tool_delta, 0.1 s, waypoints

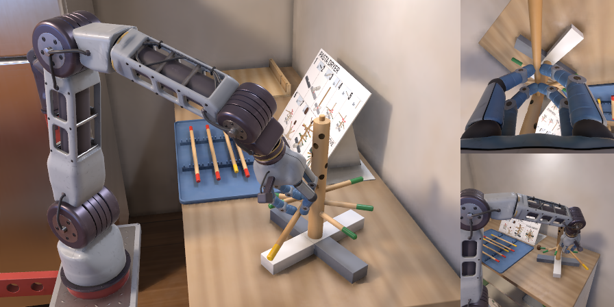R 118 534 768, 41 88 24, -86 28 43, 5, tips 18 -10 145, 18 11 145, -18 6 146, -18 -4 146. Camera 722, -2 48 88, 100 4 0

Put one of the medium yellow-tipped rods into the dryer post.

R468500515500500499495t500509496i502488495m500486494r500515494
